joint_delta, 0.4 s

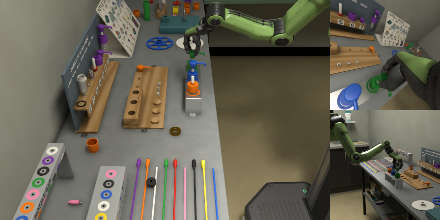R joints 13 29 102 -92 52, 509 -388 171, 1 0 -100, 61 -79 0, 22, tips 15 27 124, 25 64 126, 6 65 125, -10 43 56. Torso joints 815. Base. Camera 626 879 857, 1 -78 -62, -100 1 -3

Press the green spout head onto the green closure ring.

R496498479517499485t504535486i497480492m499484493r500499500 T499 B500500500
